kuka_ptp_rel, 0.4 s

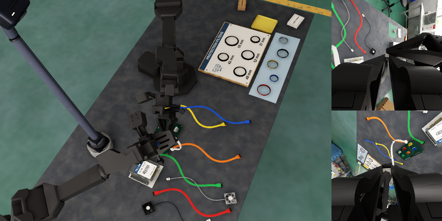R joints 57 27 50 24 69 -86, 312 71 282, -4 66 -75, -63 -59 -50, 13. L joints 55 -12 108 11 32 -120, 301 85 281, 37 -71 -60, 1 -64 77, 5. Camera 643 -285 1234, -35 40 -85, 82 57 -7

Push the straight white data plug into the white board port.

R: PTP_REL {A1 0.04, A2 -0.02, A3 0.01, A4 0.00, A5 -0.01, A6 -0.25}
R: GRIP(29.4)
L: PTP_REL {A1 0.00, A2 0.01, A3 -0.02, A4 0.01, A5 -0.01, A6 0.07}
L: GRIP(0.0)
